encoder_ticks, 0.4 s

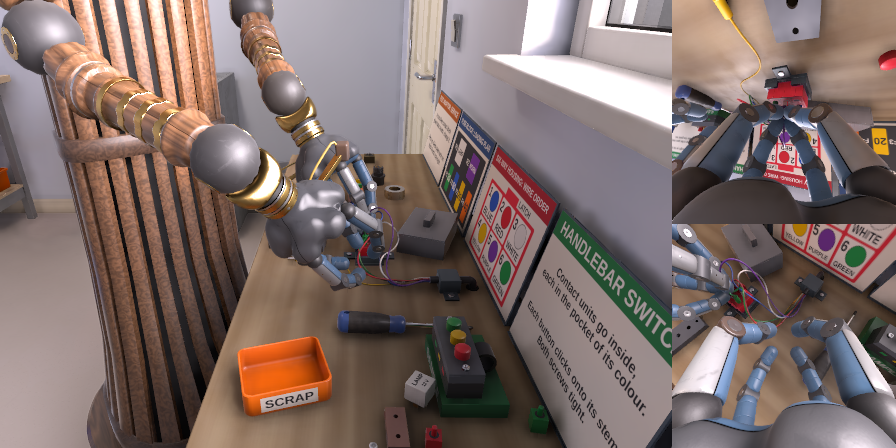R joints -44 9 28 71 42 -71 48, 540 142 906, -2 70 -71, 72 -48 -50, 37, tips 0 -28 179, 28 0 179, 0 28 179, -28 0 179. L joints -18 -31 -1 107 -31 -51 23, 422 245 892, 55 24 -80, -83 23 -50, 5, tips 0 13 180, 14 0 179, 0 -12 179, -12 0 179. Torso joints 685. Base. Camera 1070 -254 1275, -75 51 -43, 57 82 -1
1543,2149,2363,2857,2522,1240,2596,37,0,-28,179,28,0,179,0,28,179,-28,0,179,1847,1695,2040,3267,1692,1464,2309,5,0,13,180,14,0,179,0,-12,179,-12,0,179,685,0,0,2048

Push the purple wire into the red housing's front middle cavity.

1543,2149,2364,2856,2522,1239,2596,37,0,-28,179,28,0,179,0,28,179,-27,0,179,1769,1698,2114,3290,1826,1422,2116,0,0,9,179,5,0,180,0,-11,179,-11,0,179,685,0,0,2048
